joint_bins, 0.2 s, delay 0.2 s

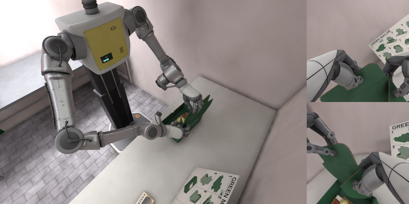R joints 43 38 -76 95 11 -14 113, 605 44 1007, -15 80 -57, 98 18 -1, 20, tips 17 39 131, 24 76 135, 7 75 134, -12 78 132. L joints 23 21 -40 119 -10 -80 48, 623 102 1104, 35 -3 -94, -93 7 -35, 0, tips 17 -43 134, 26 -57 135, 7 -58 135, -12 -59 131. Torso joints 921. Base. Camera 786 -354 1723, -46 45 -77, 74 67 -5

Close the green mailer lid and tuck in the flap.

116 121 141 125 122 130 128 0 128 132 126 128 125 127 128 125 128 128 125 128 128 128 128 128 128 128 128 0 128 128 128 128 129 127 128 128 128 128 128 128 128 128 128 128
